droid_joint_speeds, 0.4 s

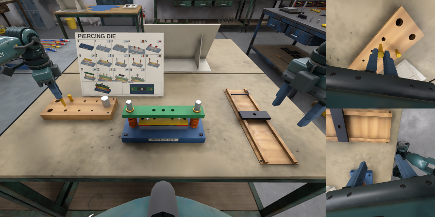R joints 104 72 -88 114 -79 103 -62, 389 -331 211, 0 0 -100, -96 -26 0, 68. L joints 87 47 -83 56 -94 93 -52, 576 413 122, 0 0 -100, 88 48 0, 14. Torso joints 365. Base. Head 0 43. Camera 112 0 479, 73 0 -68, 0 -100 0

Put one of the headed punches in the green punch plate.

[0.00, 0.00, 0.00, 0.00, 0.00, 0.01, 0.00, 0.38, 0.20, -0.10, -0.01, 0.63, 0.14, 0.22, 0.42, 1.00, -0.002, 0.000, 0.000, 0.000, 0.00, 0.00]
